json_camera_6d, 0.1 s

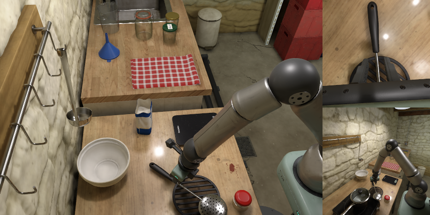R 65 257 1029, -18 56 81, 62 -57 54, 32. Base. Camera 1002, 1 -68 -74
{"arm": {"position": [0.065, 0.257, 1.029], "rotation": [-0.765, -0.597, 0.241, 0.617, -0.573, 0.540], "gripper": 0.032}, "base": [0.000, 0.000, 0.000]}

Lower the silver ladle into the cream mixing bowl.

{"arm": {"position": [0.066, 0.231, 1.001], "rotation": [-0.766, -0.596, 0.243, 0.617, -0.574, 0.538], "gripper": 0.032}, "base": [0.000, 0.000, 0.000]}
